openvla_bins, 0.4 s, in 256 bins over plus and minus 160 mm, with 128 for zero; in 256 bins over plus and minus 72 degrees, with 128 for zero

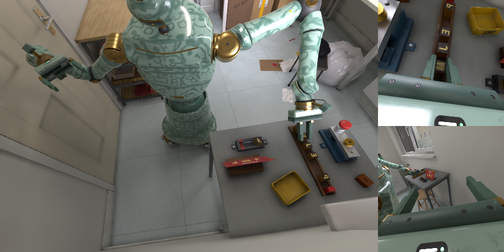R -453 -180 658, 81 51 -30, -59 70 -41, 110. L 482 46 725, 15 96 22, -99 15 0, 23. Base. Camera 732, -9 -50 -86

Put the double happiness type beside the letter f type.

128 128 128 128 128 128 255 105 112 101 129 138 146 31 128 128 128
